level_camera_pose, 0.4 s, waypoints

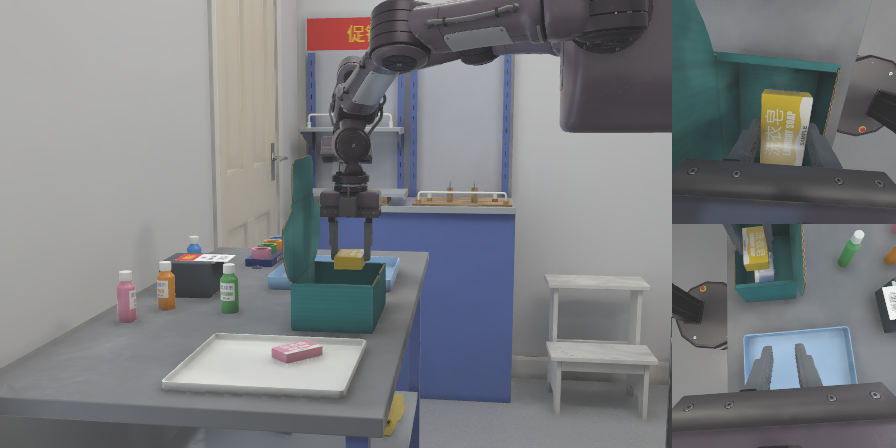R 16 172 1755, -8 86 -50, -99 0 15, 26. L 27 272 1511, 0 100 0, 99 0 -15, 51. Base. Camera 388, 0 14 99, 100 1 0
R504543689492586450401500515026 L507568628500600500599500485051 B500500500

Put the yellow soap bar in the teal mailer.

L507583628500600500599500485047
